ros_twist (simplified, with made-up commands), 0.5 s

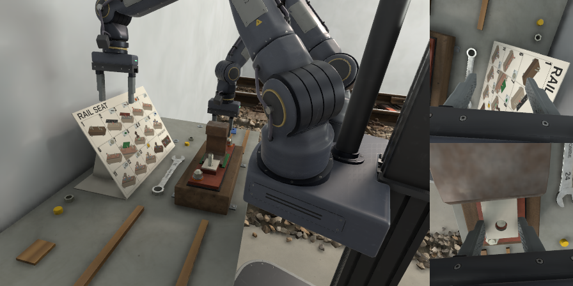R 393 -104 161, 1 0 -100, 94 34 1, 47. L 564 216 312, -7 11 -99, 86 50 0, 72. Base. Camera -42 660 514, 47 -78 -42, -84 -54 8

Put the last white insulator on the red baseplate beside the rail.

right_twist: {linear: {x: 0.001, y: -0.001, z: -0.079}, angular: {x: 0.00, y: 0.00, z: 0.00}}
right_gripper: {position: 0.037}
left_twist: {linear: {x: 0.000, y: 0.000, z: 0.000}, angular: {x: 0.00, y: 0.00, z: 0.00}}
left_gripper: {position: 0.072}
cmd_vel: {linear: {x: 0.000, y: 0.000}, angular: {z: 0.000}}
